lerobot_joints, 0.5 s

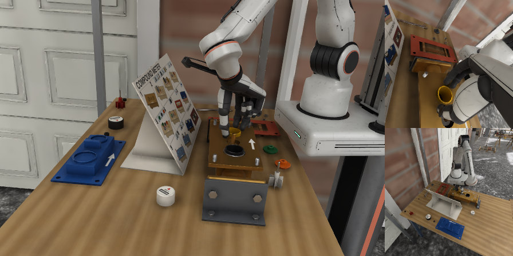R joints -27 19 117 -41 98 137, 390 95 122, -3 -2 -100, -70 -71 3, 56, tips 21 28 176, 34 104 178, 9 105 178, -15 59 85, -31 57 77. Torso joints 575. Base. Camera 647 993 516, -13 -91 -40, -99 12 6
{"j1.pos": -26.7, "j2.pos": 18.9, "j3.pos": 117.2, "j4.pos": -41.3, "j5.pos": 97.9, "j6.pos": 137.0, "grip.pos": 41, "thumb_x.pos": 21.4, "thumb_y.pos": 27.7, "thumb_z.pos": 176.4, "index_x.pos": 34.1, "index_y.pos": 104.2, "index_z.pos": 178.1, "middle_x.pos": 9.4, "middle_y.pos": 104.8, "middle_z.pos": 177.9, "ring_x.pos": -14.5, "ring_y.pos": 58.6, "ring_z.pos": 85.2, "little_x.pos": -31.4, "little_y.pos": 57.1, "little_z.pos": 77.1, "t1.pos": 575.3, "forward.pos": 0.0, "left.pos": 0.0, "turn_left.pos": 0.0}

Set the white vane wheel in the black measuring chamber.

{"j1.pos": -27.3, "j2.pos": 14.4, "j3.pos": 116.5, "j4.pos": -44.1, "j5.pos": 104.5, "j6.pos": 133.7, "grip.pos": 40, "thumb_x.pos": 21.7, "thumb_y.pos": 28.9, "thumb_z.pos": 176.4, "index_x.pos": 34.1, "index_y.pos": 104.1, "index_z.pos": 178.1, "middle_x.pos": 9.4, "middle_y.pos": 104.8, "middle_z.pos": 177.8, "ring_x.pos": -14.4, "ring_y.pos": 57.6, "ring_z.pos": 92.6, "little_x.pos": -29.9, "little_y.pos": 56.3, "little_z.pos": 81.7, "t1.pos": 575.3, "forward.pos": -0.1, "left.pos": 0.0, "turn_left.pos": 0.0}
